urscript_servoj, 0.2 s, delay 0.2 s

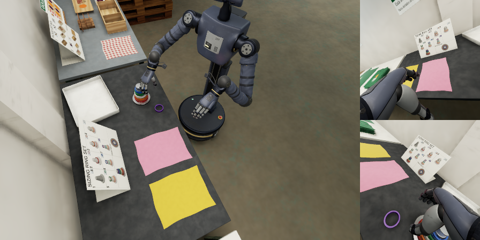R joints 30 33 -27 113 31 -83 42, 554 -172 177, 3 21 -98, 100 0 3, 70, tips 15 7 125, 21 91 126, 4 93 125, -13 94 122, -28 95 107. L joints 22 27 -10 130 26 -94 31, 509 201 243, 17 -17 -97, -98 0 -17, 96, tips 15 12 123, 21 -106 124, 4 -106 125, -13 -107 122, -28 -104 102. Torso joints 754. Base. Camera 1117 493 1159, -44 -31 -85, -64 77 5
servoj([0.5212, 0.5732, -0.4750, 1.9803, 0.5472, -1.4473, 0.7247]) # right
rq_move(68) # right
set_thumb([0.015, 0.007, 0.125]) # right
set_index([0.021, 0.091, 0.126]) # right
set_middle([0.004, 0.093, 0.125]) # right
set_ring([-0.013, 0.094, 0.122]) # right
set_little([-0.028, 0.095, 0.107]) # right
servoj([0.3795, 0.4703, -0.1770, 2.2687, 0.4622, -1.6477, 0.5442]) # left
rq_move(0) # left
set_thumb([0.015, 0.012, 0.123]) # left
set_index([0.021, -0.106, 0.124]) # left
set_middle([0.004, -0.106, 0.125]) # left
set_ring([-0.013, -0.107, 0.122]) # left
set_little([-0.028, -0.104, 0.102]) # left
set_torso([0.754])
set_base([0.000, 0.000, 0.0000])

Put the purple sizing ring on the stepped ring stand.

servoj([0.4299, 0.4648, -0.5918, 1.8931, 0.3564, -1.3099, 0.7744]) # right
rq_move(49) # right
set_thumb([0.015, 0.001, 0.124]) # right
set_index([0.021, 0.093, 0.125]) # right
set_base([0.000, 0.000, 0.0003])
